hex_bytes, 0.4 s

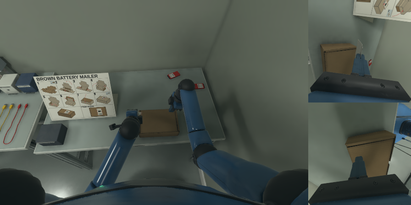R 104 772 442, -22 97 -1, 5 0 -100, 0. L -105 700 372, -5 73 68, -4 -69 73, 0. Base. Head 0 57. Camera 896, 0 84 54, 100 0 0

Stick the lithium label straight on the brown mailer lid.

800800800800800800FFF3697AA8AC7857FB7ECFFF800800800800800
